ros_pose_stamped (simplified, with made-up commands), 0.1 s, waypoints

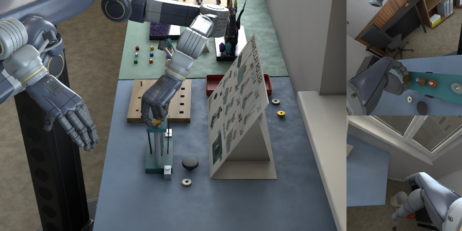R 362 -471 386, 0 0 -100, 100 0 0, 96, tips 15 -12 123, 21 106 124, 4 106 125, -13 107 122, -28 104 102. L 362 -95 183, 0 0 -100, 48 88 0, 18, tips 16 -30 124, 24 -63 125, 6 -63 125, -10 -41 58, -22 -41 52. Base. Camera 1014 -1256 1100, -38 73 -56, 90 44 -3
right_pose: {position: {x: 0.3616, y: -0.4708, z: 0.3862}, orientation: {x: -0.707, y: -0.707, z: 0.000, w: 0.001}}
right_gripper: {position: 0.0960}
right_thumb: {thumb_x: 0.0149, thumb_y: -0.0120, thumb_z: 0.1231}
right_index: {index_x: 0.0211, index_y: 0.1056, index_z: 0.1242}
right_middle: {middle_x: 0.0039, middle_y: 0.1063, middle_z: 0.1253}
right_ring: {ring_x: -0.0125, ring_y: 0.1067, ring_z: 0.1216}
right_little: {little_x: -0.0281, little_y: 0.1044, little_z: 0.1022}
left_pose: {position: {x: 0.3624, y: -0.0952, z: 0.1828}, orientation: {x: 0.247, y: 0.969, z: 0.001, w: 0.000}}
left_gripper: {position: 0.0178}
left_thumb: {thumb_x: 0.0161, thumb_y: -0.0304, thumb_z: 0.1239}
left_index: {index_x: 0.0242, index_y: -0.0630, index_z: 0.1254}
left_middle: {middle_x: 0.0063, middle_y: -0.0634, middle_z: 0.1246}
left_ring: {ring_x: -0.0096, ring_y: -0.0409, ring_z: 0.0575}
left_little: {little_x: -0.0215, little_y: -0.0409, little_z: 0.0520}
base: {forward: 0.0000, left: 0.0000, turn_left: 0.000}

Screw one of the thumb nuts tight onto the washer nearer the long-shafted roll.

right_pose: {position: {x: 0.3617, y: -0.4710, z: 0.3863}, orientation: {x: -0.707, y: -0.707, z: 0.000, w: 0.001}}
left_pose: {position: {x: 0.3624, y: -0.0952, z: 0.1828}, orientation: {x: 0.467, y: 0.884, z: 0.001, w: 0.000}}
left_gripper: {position: 0.0035}
left_thumb: {thumb_x: 0.0156, thumb_y: -0.0439, thumb_z: 0.1196}
left_index: {index_x: 0.0229, index_y: -0.0549, index_z: 0.1231}
left_middle: {middle_x: 0.0060, middle_y: -0.0558, middle_z: 0.1215}
left_ring: {ring_x: -0.0097, ring_y: -0.0408, ring_z: 0.0576}
left_little: {little_x: -0.0212, little_y: -0.0406, little_z: 0.0520}
base: {forward: 0.0000, left: -0.0001, turn_left: 0.000}
